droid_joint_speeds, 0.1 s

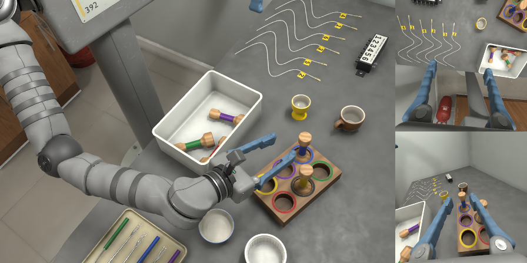R joints 47 18 -37 68 -96 75 -91, 651 25 158, 10 96 -27, 99 -11 0, 44. L joints 106 63 -84 122 -119 129 -155, 404 280 308, 0 0 -100, 15 -99 0, 124. Camera 898 -313 860, -49 29 -82, 67 73 -14

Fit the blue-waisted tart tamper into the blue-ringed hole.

[0.10, 0.16, 0.03, 0.27, 0.00, 0.06, 0.28, 0.51, 0.00, 0.00, 0.00, 0.00, 0.00, 0.00, 0.01, 0.00]
